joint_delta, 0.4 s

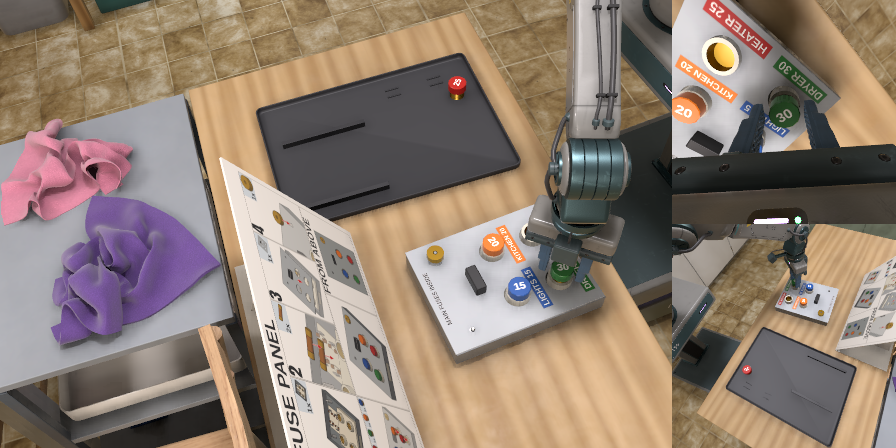R joints -13 51 43 84 -38 59 -160, 521 368 72, 0 0 -100, -70 71 -1, 41. Torso joints 481. Camera 906 787 999, -11 -55 -83, -93 34 -11

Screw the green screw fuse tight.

R499500500500500500500460
